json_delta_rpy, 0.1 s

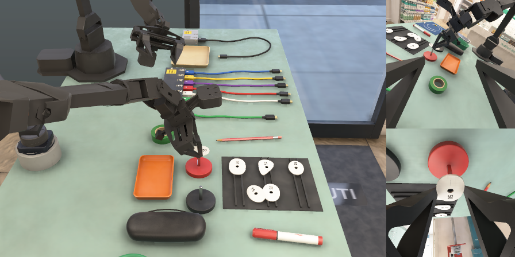R 394 -59 70, 46 14 -87, -15 99 8, 34. L 309 180 176, 16 -97 -18, -90 -22 37, 66. Camera 369 -737 647, 2 79 -61, 100 -3 -1

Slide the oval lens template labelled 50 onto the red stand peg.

{"right": {"position": {"x": 0.0, "y": 0.6, "z": -2.2}, "rotation": {"roll": 0.0, "pitch": 0.1, "yaw": 0.2}, "grip": 0.48}}
